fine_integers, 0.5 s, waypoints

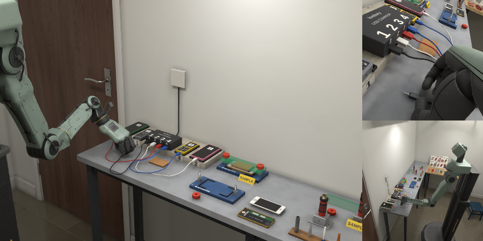R 610 -121 818, 27 -8 -96, -26 -96 0, 7, tips 22 38 129, 24 75 131, 8 52 90, -13 48 80. Base. Camera -976 -1083 1728, 85 37 -38, 40 -92 0
60996,-12057,81775,30422,-4074,4315,681,2234,3784,12864,2357,7521,13054,805,5228,8951,-1325,4843,7957,0,0,0

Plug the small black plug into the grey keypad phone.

61666,-12274,79451,30835,-3388,3211,660,2178,3755,12851,2313,7534,13056,801,5201,8895,-1327,4830,7941,0,0,-1
